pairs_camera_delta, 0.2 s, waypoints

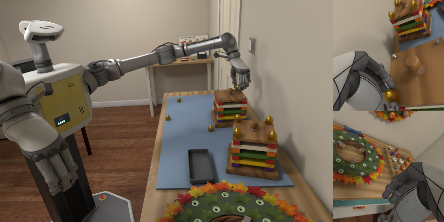R -223 141 452, 8 91 41, 79 20 -59, 30, tips 15 28 134, 25 73 135, 7 74 135, -11 74 132. L 377 -127 1125, 9 91 41, -36 -36 86, 26, tips 15 -30 133, 24 -71 135, 6 -72 135, -12 -68 132. Base. Camera 558, -8 -91 -42

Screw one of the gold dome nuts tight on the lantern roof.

R: position x=+0 y=+0 z=+0 rotation rx=+0.1 ry=+0.0 rz=+0.0 grip=+1 thumb thumb_x=+0 thumb_y=+0 thumb_z=+0 index index_x=+0 index_y=+0 index_z=+0 | L: position x=+0 y=+0 z=+0 grip=+9 thumb thumb_x=-1 thumb_y=+5 thumb_z=+0 index index_x=+0 index_y=-4 index_z=+0 middle middle_x=+0 middle_y=-3 middle_z=+0 ring ring_x=+0 ring_y=-8 ring_z=+0 | base forward=+0 left=+0 turn_left=+0.0
